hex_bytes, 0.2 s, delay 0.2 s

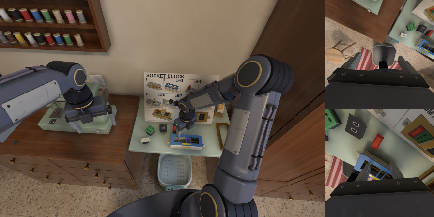R 115 688 425, 0 100 0, 82 0 57, 57. L -240 453 303, 0 100 0, 96 0 28, 110. Base. Camera 1547, 0 76 65, 100 -1 0

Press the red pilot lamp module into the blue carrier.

8CF8398017EE8054C07A9800800800800800800000800800800
